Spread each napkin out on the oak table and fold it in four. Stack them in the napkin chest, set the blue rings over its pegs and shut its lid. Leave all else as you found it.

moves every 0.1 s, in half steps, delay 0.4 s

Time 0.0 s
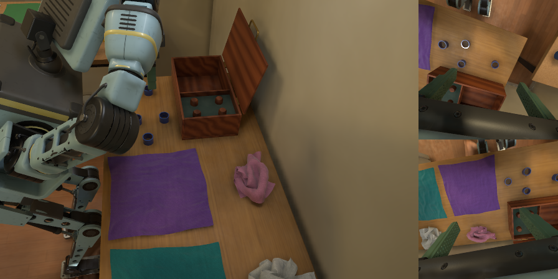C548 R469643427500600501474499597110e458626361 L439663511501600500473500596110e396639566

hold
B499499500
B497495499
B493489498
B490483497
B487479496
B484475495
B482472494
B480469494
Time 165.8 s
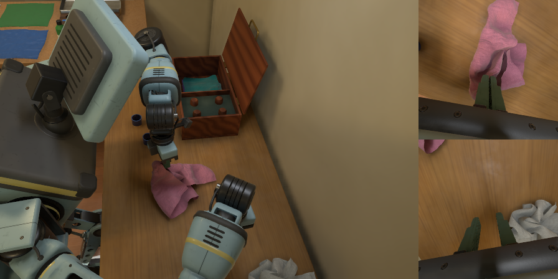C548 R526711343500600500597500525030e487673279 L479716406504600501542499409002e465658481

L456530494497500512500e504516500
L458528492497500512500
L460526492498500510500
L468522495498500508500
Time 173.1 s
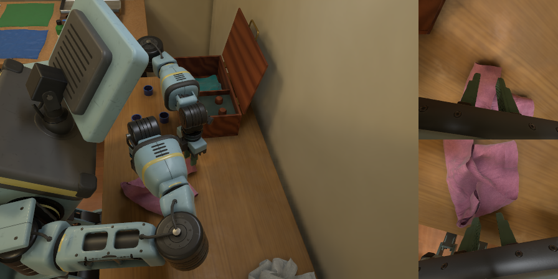C548 R470716390500600500568500426030e498663319 L500737427500600500558500418030e461674493

hold
L500504500
hold
hold
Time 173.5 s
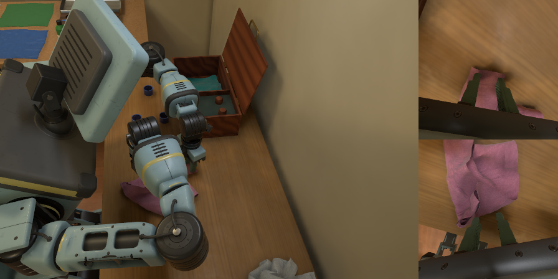C548 R470715390500600500568500426030e498663319 L500745427500600500558500419030e462677492

L500504500500500500494
hold
L500506500500500500494
hold
L498506502500500500494
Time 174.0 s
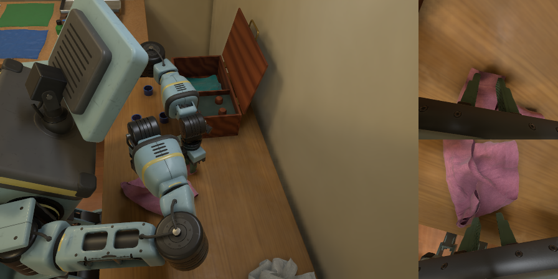C548 R470716390500600500568500426030e498663319 L500744427500600500558500419024e462677492

hold
L500506500500500500496
hold
L500506500498500500497
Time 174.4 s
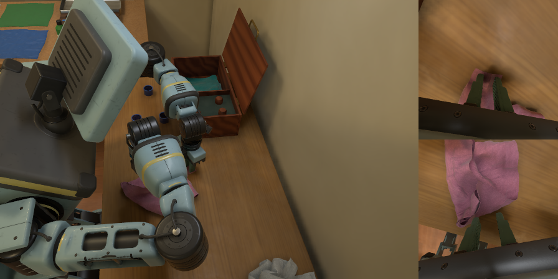C548 R470716390500600500568500426030e498663319 L500744427500600500559500419013e462677492

hold
L498506502500500502497
hold
hold
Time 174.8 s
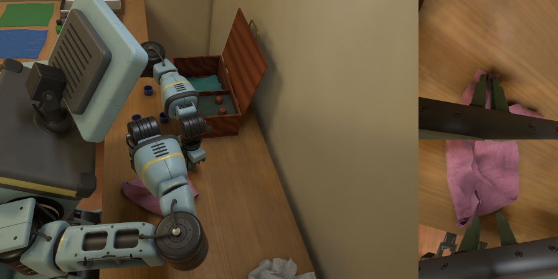C548 R470716390500600500568500426030e498663319 L500744427500600500559500419004e462677492

hold
hold
L500506502500500500504
hold
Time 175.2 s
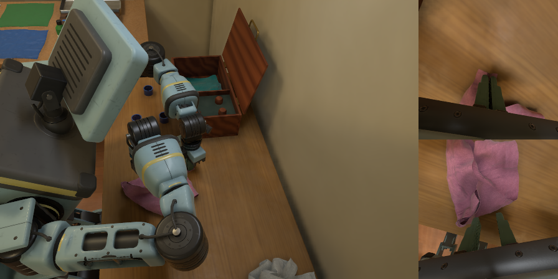C548 R470716390500600500568500426030e498663319 L500744427500600500559500419002e462677492

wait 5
R511496486 L498490500
R521490471 L496472498500498500500
R528486459500498500500 L498452494500496500500
R532484455e493496442 L498440492500494500500
R538484452500498500500e489496439 L496436494500492500500
R540484452e487496439 L496434494500492502500
R540484456500498500500e486500445 L498432494500494502500
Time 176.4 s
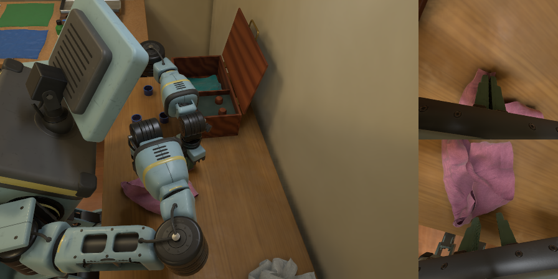C548 R473714386500600500568500427030e497663312 L500740427500600500559500420002e462675493

R542486458 L500432494502494500500e498462492
R542490464500498500500 L500434494502492500500e498462490
R542492468 L502432492500492500500e496458490
R541494472506498500500 L502434494500490496500
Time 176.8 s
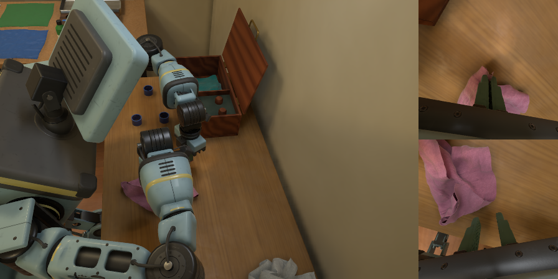C548 R482710376500600500569500428030e495662299 L499726425500600500564500423002e461667492

R541494478512496503500 L504432496500486492500
R543496480514496503500 L504434496500484492500
R545496482516496503500 L506432494500484490500
R547496482516496503500 L506432494502484490500
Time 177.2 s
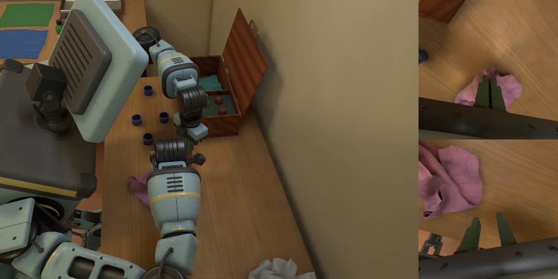C548 R491708368500600501570501429030e492664290 L499711424501600500568500427002e460658490

R547496484516496505500 L506432496502482490500e486456489
R545496490518496505500 L506434496500482490500
R544496494518496503500 L506434498500484490500
R542496498516496503500 L506432498502484490500
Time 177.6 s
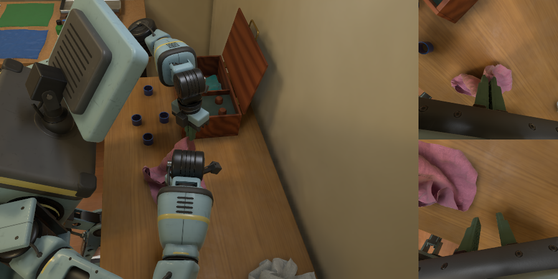C548 R500707363497599513572511432030e488668281 L500696423508600501576495436002e459651488

R538498500516496503500 L506432498500482490500
R534498506516496503500 L506432500501482488500e483460487
R532496511516496503500 L506432502499482486500e481460487
R529496513514496503500 L508430502499482484500e481464487
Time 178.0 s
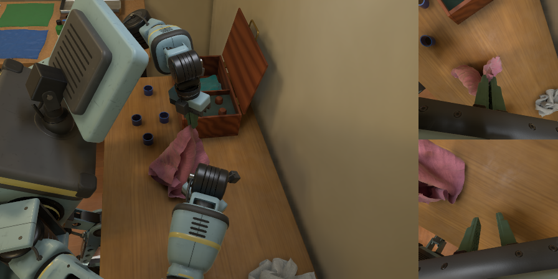C548 R512706361493596527574523437030e487672278 L502679422516599504584488448002e456642485

R527496513514496501500 L508432502499480484500e483466485
R527494513514496501500 L508432500497480484500e483466485
R525496513514496501500 L510432500497482484500e483468485
R523496515514496501500 L510432502497482484500e483470481
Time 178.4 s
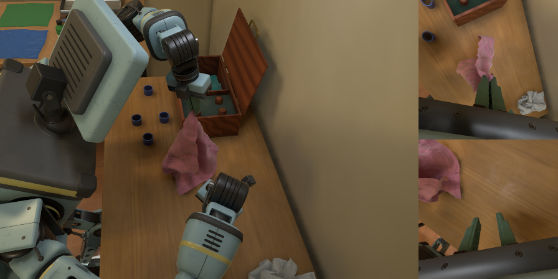C548 R518705362490593536575531442030e487675278 L503665422524597505589480458002e452634482

R521496517514496503500 L510432502497482484500e483470479
R519496517514496503500 L510438502499482486500e485472479
R517496517512498501500 L510444502499484486500e487476479
R511498515508498500500 L508456502499488488500e489482483
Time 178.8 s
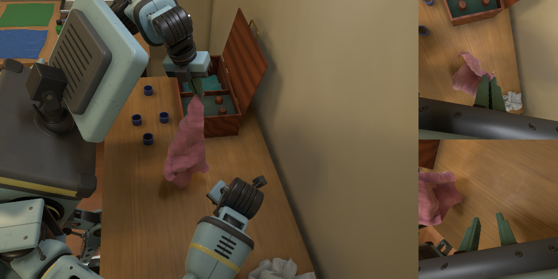C548 R524704365489588546577537448030e488677280 L505650422535593508591468472002e448627478

R507498512506498500500 L506466502498490492500
R506498506 L504482502
R502500502502500500500
hold
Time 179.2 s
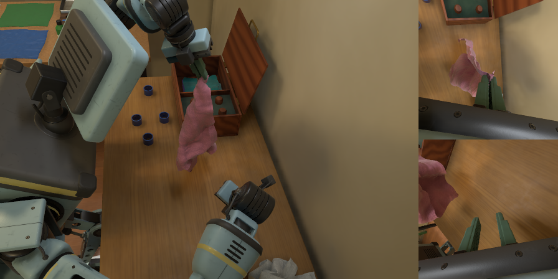C548 R528703369486583554578543454030e490679282 L507635423544589511589458485002e445622474

hold
hold
hold
hold
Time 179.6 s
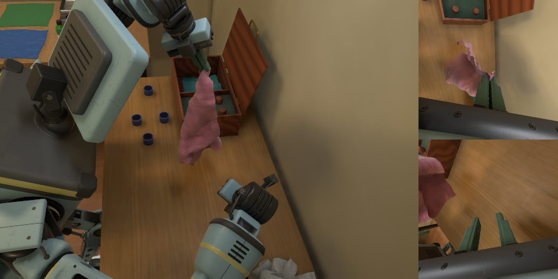C548 R529703370486582556578544456030e490679283 L507633423545588512589456488002e445621473

hold
hold
hold
hold
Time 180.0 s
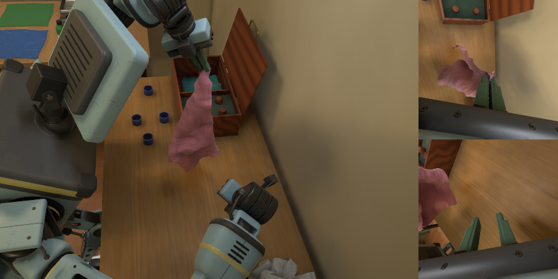C548 R529703370486582556578544455030e490679283 L507633423545588512589456488002e445621473

hold
hold
hold
hold
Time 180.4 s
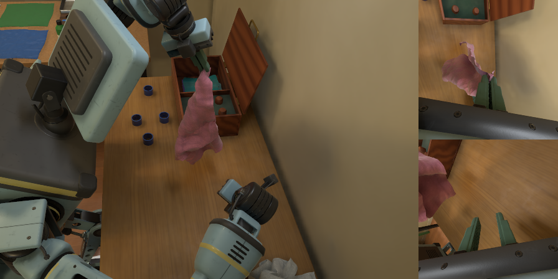C548 R529703370486582556578544455030e490679283 L507633423545588512589456488002e445621473

hold
hold
hold
hold
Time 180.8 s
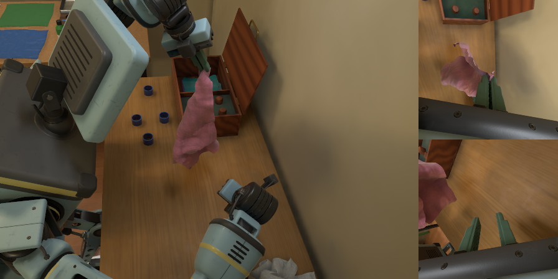C548 R529703370486582556578544455030e490679283 L507633423545588512589456488002e445621473

hold
hold
hold
hold
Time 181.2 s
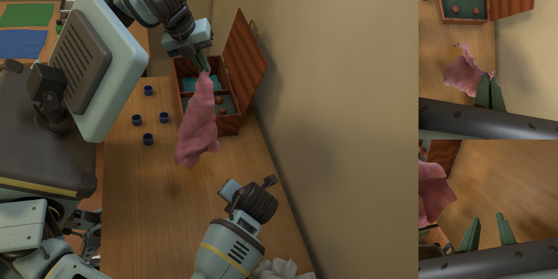C548 R529703370486582556578544455030e490679283 L507633423545588512589456488002e445621473

hold
hold
hold
hold
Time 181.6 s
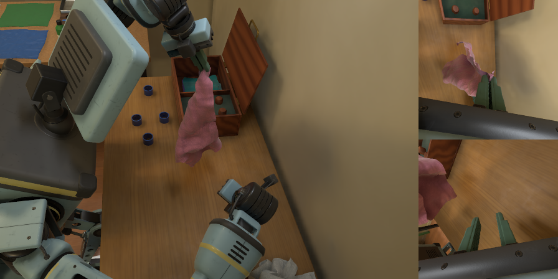C548 R529703370486582556578544455030e490679283 L507633423545588512589456488002e445621473

hold
hold
hold
hold
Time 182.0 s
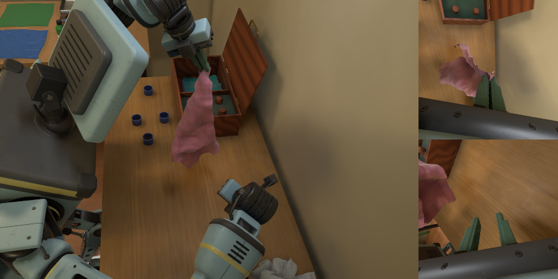C548 R529703370486582556578544455030e490679283 L507633423545588512589456488002e445621473

hold
hold
hold
hold
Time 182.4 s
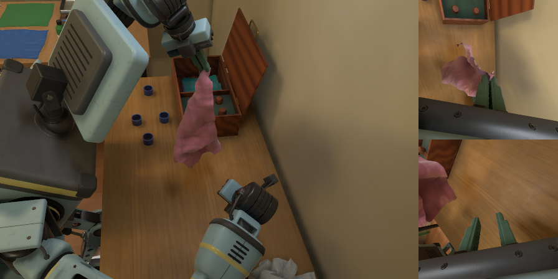C548 R529703370486582556578544455030e490679283 L507633423545588512589456488002e445621473

hold
hold
hold
hold
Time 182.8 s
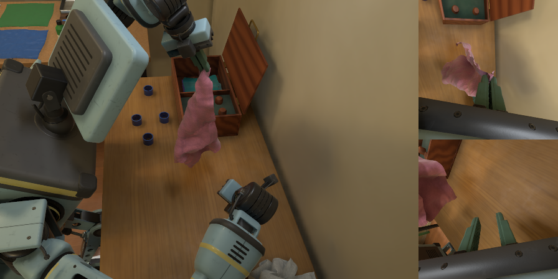C548 R529703370486582556578544455030e490679283 L507633423545588512589456488002e445621473

hold
hold
hold
hold
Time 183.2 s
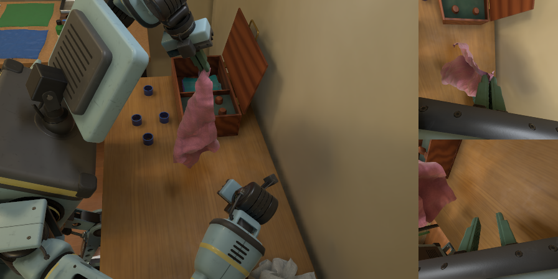C548 R529703370486582556578544455030e490679283 L507633423545588512589456488002e445621473

hold
hold
hold
hold
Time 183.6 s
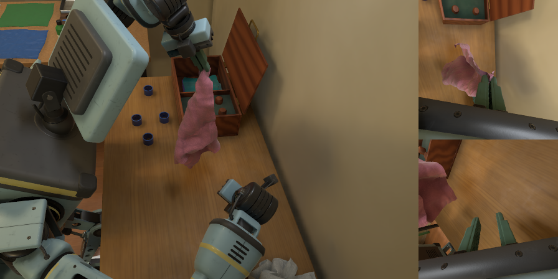C548 R529703370486582556578544455030e490679283 L507633423545588512589456488002e445621473

hold
hold
hold
hold
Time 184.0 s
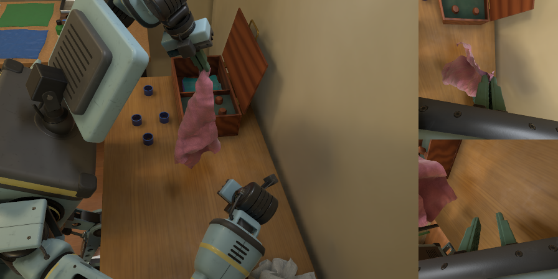C548 R529703370486582556578544455030e490679283 L507633423545588512589456488002e445621473

hold
hold
hold
hold
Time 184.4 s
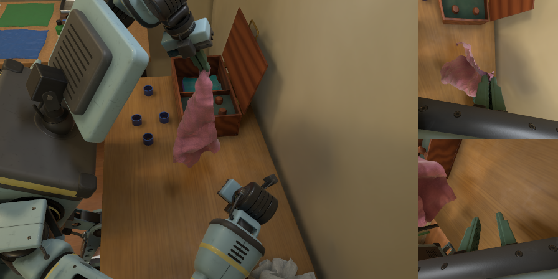C548 R529703370486582556578544455030e490679283 L507633423545588512589456488002e445621473

hold
hold
R498498502502496498510 L500500500502504500500
R494496504506492496500 L500500500504510500500
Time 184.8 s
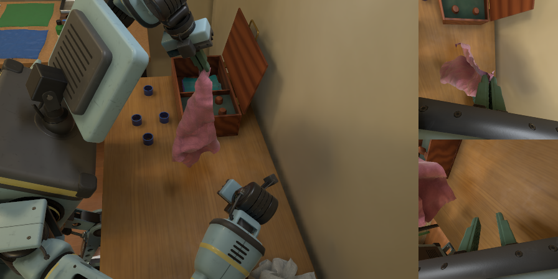C548 R529703370486582556578544455030e490679283 L507633423545588512589456488002e445621473

R492496506510490494500 L500500500508516502500
R490494506512488493500 L500502500510520504500
R490492506512486493500 L500502498510520504500
R490492508512486493500 L500502500510522502500
R488492509514486493500 L500502500510522502500
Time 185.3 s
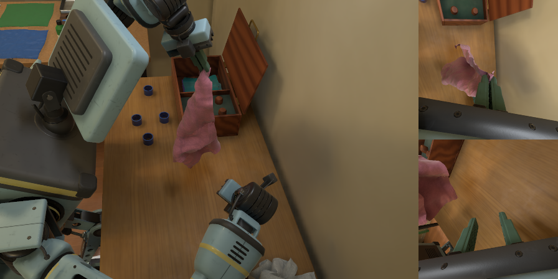C548 R528702370485580558581543461040e489680282 L507633423545588512588457480002e445621473

R488492509514484493500 L500502500510522504500
R490492508514484491500 L500502500510522504500
R490492508514486491500 L500502500510522504500
R488492507512486493500 L500500500510522504500e498498500
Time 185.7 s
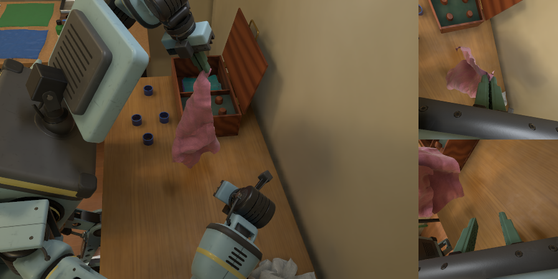C548 R526701372484576563587542473040e488683280 L507634423545589511585461464002e446622473

R488492507512486493500 L500500500510522504500
R488492507514486491500 L500502500510522502500
R488492505514486493500 L500502500510522502500
R488492507514484493500 L500502500510522504500
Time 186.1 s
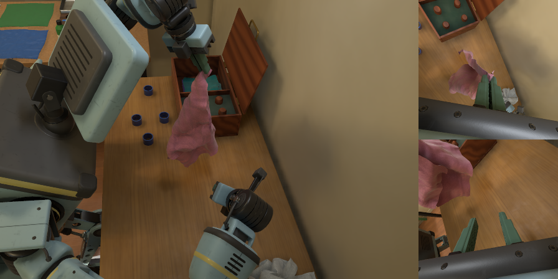C548 R523699374481570569592537487040e488685279 L507634423543589511579468448002e447622473

R488492507514484493500 L500502500510522504500
R488492507512486493500 L500502500510522504500
R488492507512486491500 L498500500510522504500
R488492507514484491500e498504498 L500502500510522504500
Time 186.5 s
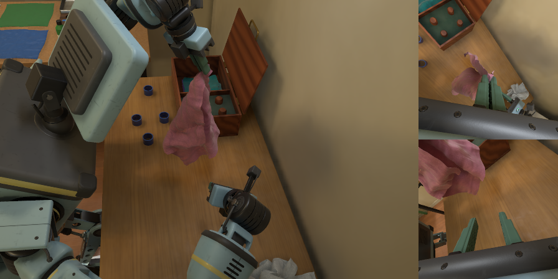C548 R521697375477564574595532501040e487688279 L507634423543590510569474433002e447623473

R488490505514486493500e500508502 L500502500510522502500
R488490505514486493500e500510502 L500502500510522502500
R488492507514486493500 L500502500510522504500
R488492507512486493500 L500502500510522504500
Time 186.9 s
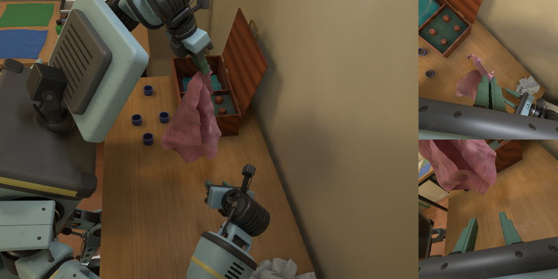C548 R518695377473558577596524516040e487690279 L507634423542590510557482420002e448624473

R488492505512486491500 L500500500510522504500e498498500
R488492505514484491500 L498502500510522504500
R488492505514484493500 L498502498510522502500
R490494506512486493500 L500502500510520502500
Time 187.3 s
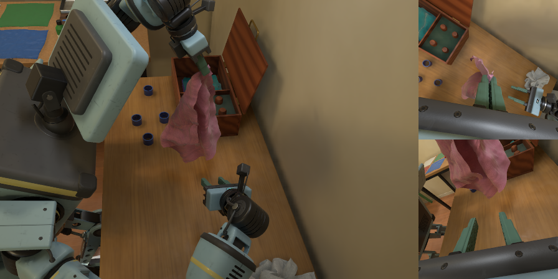C548 R515693378467551580594515530040e487692280 L507635423541591510541491409002e449625473

R490494506510488492500 L500500500508518504500
R492494504508492494500 L500500500506514504500
R494496502506494496500 L500502500504510502500
R496498502504496498500 L500500500502506500500
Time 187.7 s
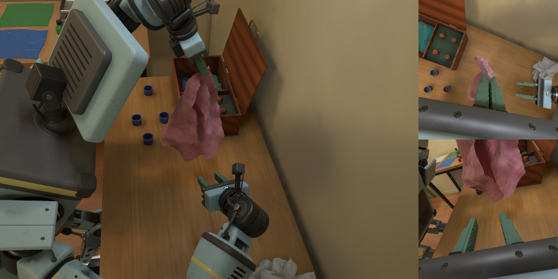C548 R512692380461545580591506540040e487695281 L507635423540591510527499404002e449625473

hold
hold
hold
hold
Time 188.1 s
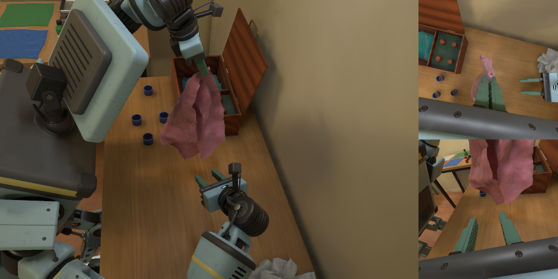C548 R511691380458542580589500546040e488696282 L507636423539591510518503402002e450625473

hold
hold
hold
hold
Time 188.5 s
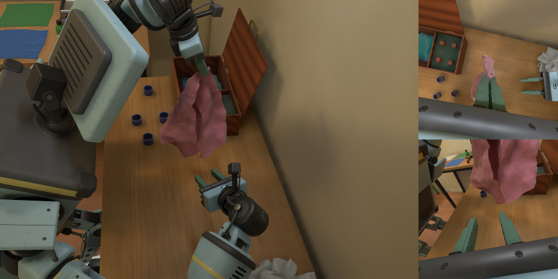C548 R511691380458542580589500546040e488696282 L507635423539591510518503402002e450625473

hold
hold
hold
hold
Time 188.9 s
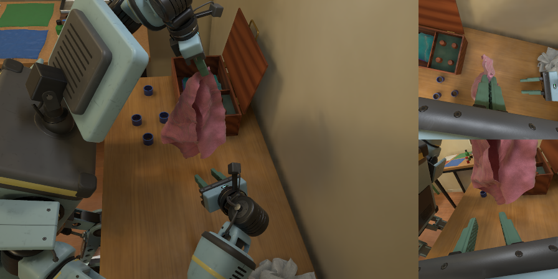C548 R511691380458542580589500546040e488696282 L507635423539591510518503402002e449625473

hold
hold
hold
hold
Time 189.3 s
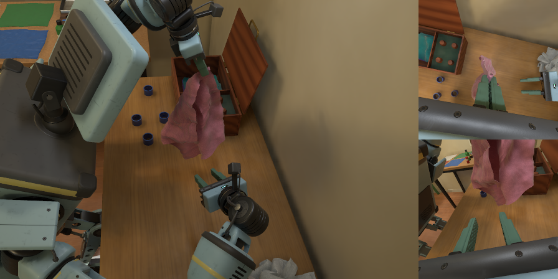C548 R511691380458542580589500546040e488696282 L507635423539591510518503402002e449625473

hold
L500500500498492500500
L500500500494484498500
L500500500488474495500
L500500500484466495500e494494502
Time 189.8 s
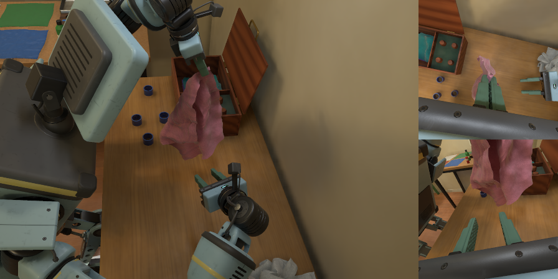C548 R511691380458542580589500546040e488696282 L507636423539591510518503402002e449625473

L500500500482456495500
L500500500478450495500
L500500500476444495500
L500500502474440493500e492492500
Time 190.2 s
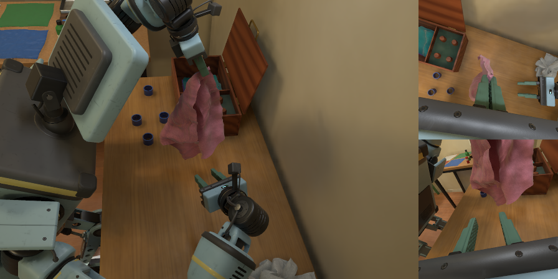C548 R511691380458542580589500546040e488696282 L507636423540591510533496406002e449624473

L500500500474438493500
L500500500474438493500
L500500500474438493500
L500500500474438493500e492492500
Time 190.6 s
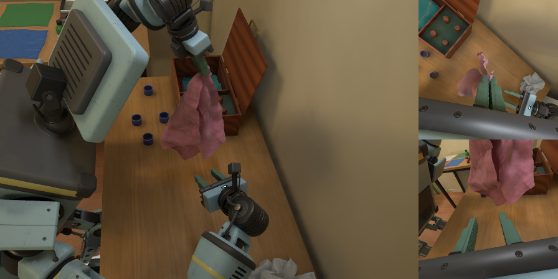C548 R511691380458542580589500546040e488696282 L507636423539591510566480428002e448623473

L500500500474438493500
L500498500474438493500
L500500500472438493500
L500500500472438493500
